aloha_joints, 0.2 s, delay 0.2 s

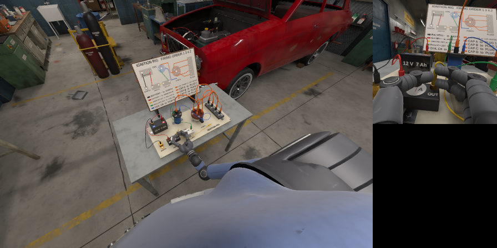R joints 4 42 -68 104 61 -3 119, 645 -202 899, 99 14 4, 14 -99 2, 1, tips 0 -14 160, 15 8 161, -15 11 162. Torso joints 914. Base. Camera 122 -39 1723, 56 -26 -79, -43 -90 0
[0.072, 0.736, -1.182, 1.819, 1.057, -0.050, 2.070, 0.01, 0.000, -0.014, 0.160, 0.015, 0.008, 0.161, -0.015, 0.011, 0.162, 0.914, 0.000, 0.000, 0.000]

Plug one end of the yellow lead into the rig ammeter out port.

[0.071, 0.736, -1.182, 1.820, 1.058, -0.050, 2.070, 0.12, 0.000, -0.024, 0.159, 0.015, 0.021, 0.160, -0.015, 0.021, 0.159, 0.915, 0.000, 0.000, 0.000]
